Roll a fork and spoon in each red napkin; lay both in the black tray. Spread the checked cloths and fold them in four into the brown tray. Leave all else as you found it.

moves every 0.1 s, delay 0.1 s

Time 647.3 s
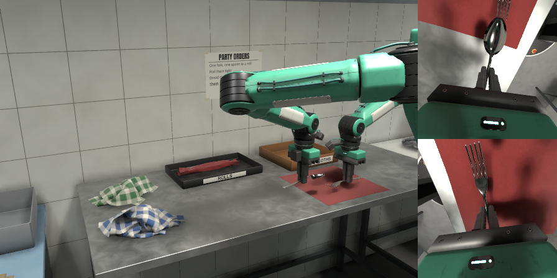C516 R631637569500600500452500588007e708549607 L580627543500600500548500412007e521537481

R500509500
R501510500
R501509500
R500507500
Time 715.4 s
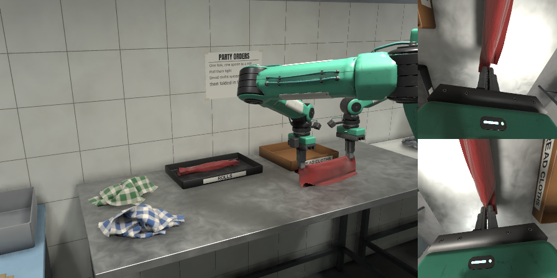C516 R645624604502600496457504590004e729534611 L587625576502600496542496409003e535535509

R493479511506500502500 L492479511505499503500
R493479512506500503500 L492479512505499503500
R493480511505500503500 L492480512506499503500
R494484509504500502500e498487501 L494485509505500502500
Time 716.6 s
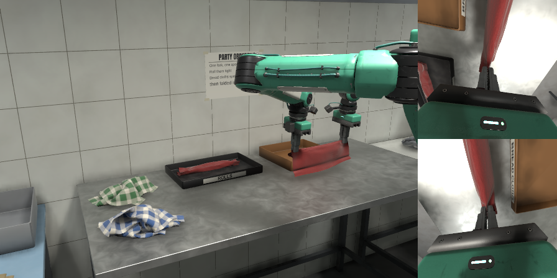C516 R640611612496600507457492590004e729525611 L582611584497600508543508410003e533527507

hold
hold
hold
hold
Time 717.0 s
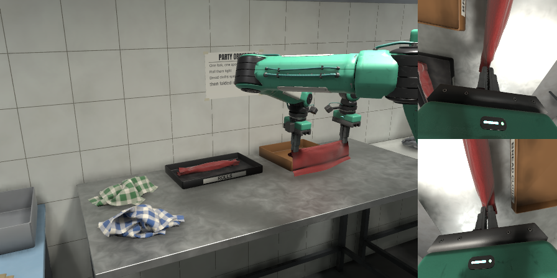C516 R640611612496600507457492590004e729525611 L582611584497600508543508410003e533527507

hold
hold
hold
hold
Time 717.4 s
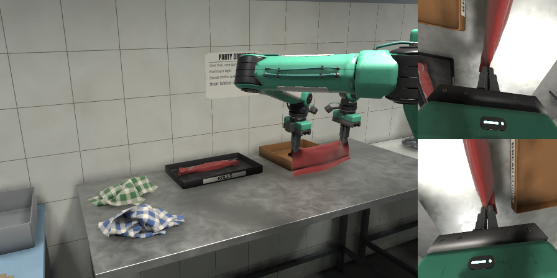C516 R640611612496600507457492590004e729525611 L582611584497600508543508410003e533527507

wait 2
B500501500
B502507500
B505516500
R498500498501500500500 B507527500
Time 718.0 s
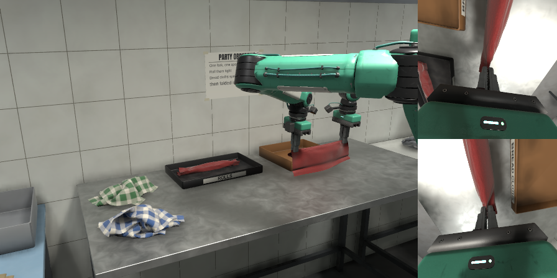C516 R640611611496600507457492590004e728525611 L582611584497600508543508410003e532527507

B510536500
R498500498 B512545500
B514551500
B515557501
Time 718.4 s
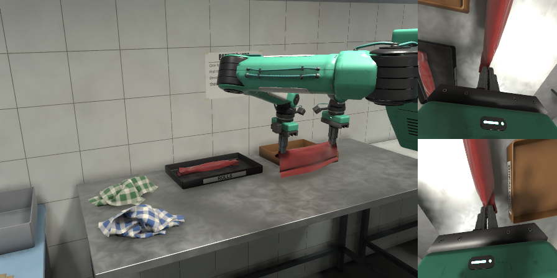C516 R624611608496600508457491590004e713525607 L566611580497600508543508410003e517527504

B517562501
B518565501
B518565500
L500500499 B518565500
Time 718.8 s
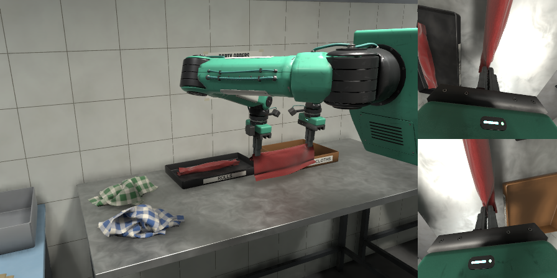C516 R597611601496600508457491590004e687525601 L540611573497600508543508410003e491527497

B517562500
B516558501
B514554501
B513547501
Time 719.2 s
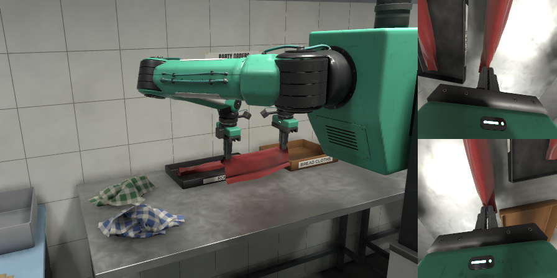C516 R570611594496600508457491590004e659525594 L512611566497600508543508410003e463527490

B511539500
L503500500500500501500 B508530500
L503500500 B505519500
B503509500
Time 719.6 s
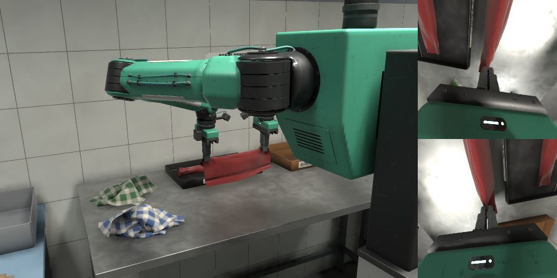C516 R553611590497600508457491590004e641525590 L495611562497600508543508410003e446526485

hold
hold
hold
hold
